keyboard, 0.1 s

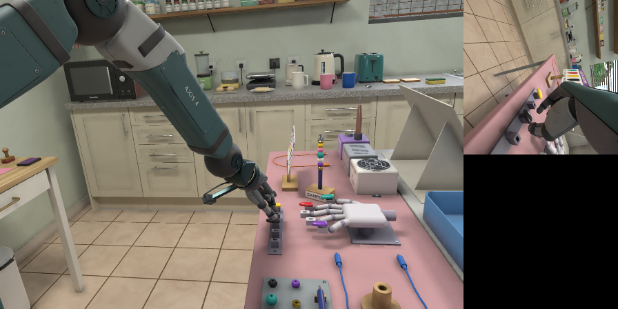R 75 402 726, 50 87 -5, 15 -3 99, 12, tips 15 28 124, 16 66 126, 6 43 74. Base. Camera 452, -2 32 95, 100 7 0

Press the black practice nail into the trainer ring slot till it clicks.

> d1 f4 x1
